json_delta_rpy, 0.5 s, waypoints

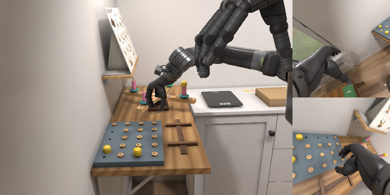R 528 -233 153, 4 5 -100, 77 -64 0, 38, tips 15 20 124, 24 73 125, 6 73 126, -10 40 66, -22 39 59. L 366 330 442, 0 0 -100, -100 0 0, 96, tips 15 12 123, 21 -106 124, 4 -106 125, -13 -107 122, -28 -104 102. Base. Camera 472 685 526, 10 -93 -34, -100 -8 -5

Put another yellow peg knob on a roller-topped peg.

{"right": {"position": {"x": 56.7, "y": 135.3, "z": -41.6}, "rotation": {"roll": 0.1, "pitch": -0.2, "yaw": 0.1}, "thumb": {"thumb_x": 0.1, "thumb_y": 0.1, "thumb_z": 0.0}, "index": {"index_x": 0.0, "index_y": 0.1, "index_z": 0.0}, "middle": {"middle_x": 0.0, "middle_y": -0.1, "middle_z": 0.0}, "ring": {"ring_x": -0.1, "ring_y": -0.1, "ring_z": -0.4}, "little": {"little_x": 0.2, "little_y": -0.1, "little_z": 0.0}}, "left": {"position": {"x": 0.4, "y": 0.7, "z": -0.1}, "rotation": {"roll": 0.0, "pitch": -0.1, "yaw": 0.0}}}
